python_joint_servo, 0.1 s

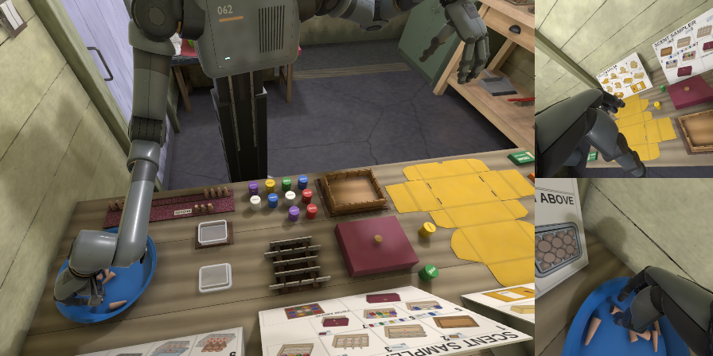R joints 12 22 10 71 -15 -84 86, 488 -567 870, 0 3 -100, -11 -99 -3, 9, tips 17 29 124, 25 64 125, 6 44 75, -13 40 66. L joints -25 60 57 126 -106 92 -167, 373 420 1226, 1 0 -100, -98 -17 -1, 96, tips 17 13 122, 29 -106 123, 6 -107 125, -18 -107 121. Torso joints 787. Base. Camera 795 -207 1551, -59 21 -78, 35 94 -1
right.servo_j([0.205, 0.392, 0.173, 1.246, -0.264, -1.472, 1.507])
right.gripper.move(0.009)
right.move_thumb(0.017, 0.029, 0.124)
right.move_index(0.025, 0.064, 0.125)
right.move_middle(0.006, 0.044, 0.075)
right.move_ring(-0.013, 0.040, 0.066)
left.servo_j([-0.441, 1.045, 0.991, 2.204, -1.856, 1.603, -2.913])
left.gripper.move(0.096)
left.move_thumb(0.017, 0.013, 0.122)
left.move_index(0.029, -0.106, 0.123)
left.move_middle(0.006, -0.107, 0.125)
left.move_ring(-0.018, -0.107, 0.121)
torso.move(0.787)
base.move(0.000, 0.000, 0.000)

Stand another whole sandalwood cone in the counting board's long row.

right.servo_j([0.215, 0.394, 0.165, 1.203, -0.270, -1.443, 1.525])
right.move_middle(0.006, 0.044, 0.074)
left.servo_j([-0.440, 1.047, 0.991, 2.204, -1.856, 1.604, -2.912])
